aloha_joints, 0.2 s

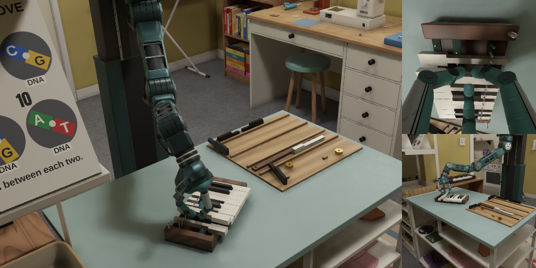R joints 25 54 46 20 -66 152, 653 -225 61, -2 6 -100, -100 -2 1, 18, tips 0 -16 151, 12 7 151, -19 11 153. Torso joints 598. Base. Camera 1498 -779 836, -73 50 -47, 59 80 -6
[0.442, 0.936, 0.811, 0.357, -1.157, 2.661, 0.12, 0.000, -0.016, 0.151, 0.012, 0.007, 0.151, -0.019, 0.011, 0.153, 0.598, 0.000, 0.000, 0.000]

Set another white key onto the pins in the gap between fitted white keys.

[0.442, 0.935, 0.802, 0.359, -1.146, 2.657, 0.02, 0.000, -0.014, 0.151, 0.008, 0.005, 0.149, -0.011, 0.006, 0.150, 0.598, 0.000, 0.000, 0.000]
